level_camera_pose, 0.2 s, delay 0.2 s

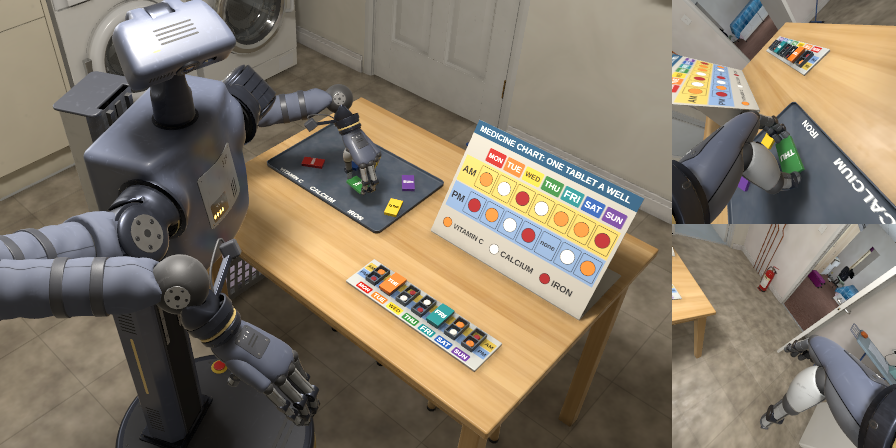R -90 846 594, 0 100 0, 95 0 -33, 96, tips 15 -12 123, 21 106 124, 4 106 125, -13 107 122, -28 104 102. L 56 1175 1469, 0 100 1, -60 0 80, 54, tips 15 -11 124, 24 -80 125, 7 -80 125, -10 -42 56, -22 -42 51. Base. Camera 1236, 0 67 74, 100 0 0
R478711399500600500595500467096t500500500i500500500m500500500r500500500l500500500 L514794617500600501440500580054t500500500i500500500m500500500r500500500l500500500 B500500500

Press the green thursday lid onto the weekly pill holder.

L524794590500600500475500597039t502472495i499515498m500513497l501501501
